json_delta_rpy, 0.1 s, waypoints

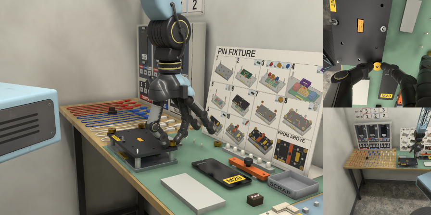R 567 -84 71, 3 -1 -100, 91 -42 3, 16, tips 0 -20 174, 30 113 167, 0 18 177, -30 116 163. Base. Camera -136 -481 350, 83 51 -23, 52 -85 0

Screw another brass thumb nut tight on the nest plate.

{"arm": {"position": {"x": -0.3, "y": -0.2, "z": -0.6}, "rotation": {"roll": 0.3, "pitch": 0.0, "yaw": -14.3}, "grip": 0.00, "thumb": {"thumb_x": 0.0, "thumb_y": 31.8, "thumb_z": -16.2}, "index": {"index_x": 0.0, "index_y": -4.0, "index_z": 3.0}, "middle": {"middle_x": 0.0, "middle_y": -48.4, "middle_z": -31.5}, "ring": {"ring_x": 0.0, "ring_y": -10.1, "ring_z": 6.6}}, "base": {"forward": -0.2, "left": 0.0, "turn_left": 0.0}}
